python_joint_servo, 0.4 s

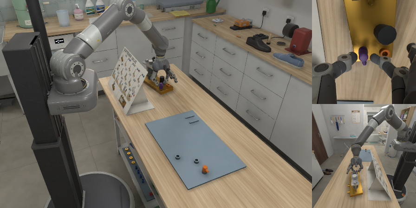R joints -42 58 -2 80 -11 47 10, 556 426 76, 4 2 -100, 95 31 4, 27, tips 0 -27 176, 30 99 175, 0 24 178, -30 99 174. Torso joints 881. Base. Camera 269 -1061 936, 14 81 -57, 99 -17 0
arm.servo_j([-0.733, 1.015, -0.029, 1.390, -0.193, 0.814, 0.178])
arm.gripper.move(0.027)
arm.move_thumb(0.000, -0.027, 0.176)
arm.move_index(0.030, 0.099, 0.175)
arm.move_middle(0.000, 0.024, 0.178)
arm.move_ring(-0.030, 0.099, 0.174)
torso.move(0.881)
base.move(0.000, 0.000, 0.000)

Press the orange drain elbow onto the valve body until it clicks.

arm.servo_j([-0.650, 0.884, -0.015, 1.543, -0.198, 0.788, 0.093])
arm.gripper.move(0.035)
arm.move_thumb(0.000, -0.031, 0.176)
arm.move_index(0.030, 0.123, 0.159)
arm.move_middle(0.000, 0.027, 0.178)
arm.move_ring(-0.030, 0.124, 0.158)
